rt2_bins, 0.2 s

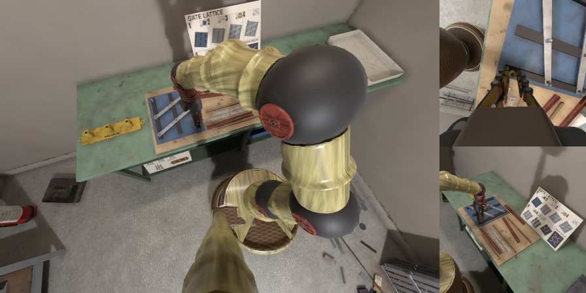R 431 285 69, 1 0 -100, 81 59 1, 18. Base. Camera 30 191 714, 36 -2 -93, -6 -100 0

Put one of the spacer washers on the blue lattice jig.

0 128 128 124 128 128 128 232 128 128 128
